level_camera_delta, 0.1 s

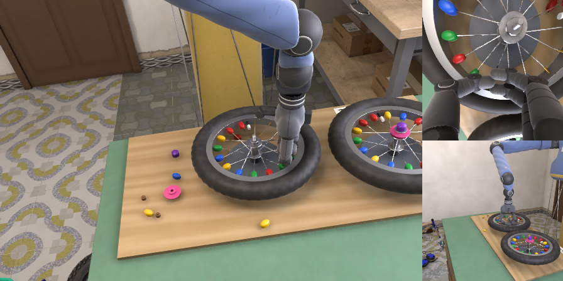R 120 709 700, -4 100 2, 23 -1 97, 0, tips 0 -7 155, 15 5 159, -15 5 156. Camera 789, -8 67 74, 99 11 0

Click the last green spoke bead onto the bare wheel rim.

R498495497500500501500t500497502i500504500m500503503
